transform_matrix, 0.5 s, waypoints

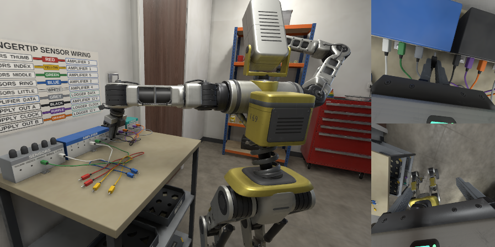R 290 -180 352, 0 0 -100, 0 -100 0, 110. L 382 611 52, 17 25 -95, 83 -55 0, 12. Base. Camera -596 425 388, 94 -20 -27, -20 -98 4
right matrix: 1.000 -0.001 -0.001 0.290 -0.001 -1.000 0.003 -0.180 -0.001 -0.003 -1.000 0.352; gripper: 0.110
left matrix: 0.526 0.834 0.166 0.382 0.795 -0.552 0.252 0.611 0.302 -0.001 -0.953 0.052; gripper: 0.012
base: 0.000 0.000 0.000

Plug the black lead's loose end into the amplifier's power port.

left matrix: 0.526 0.834 0.166 0.387 0.795 -0.552 0.252 0.621 0.302 -0.001 -0.953 0.052; gripper: 0.000
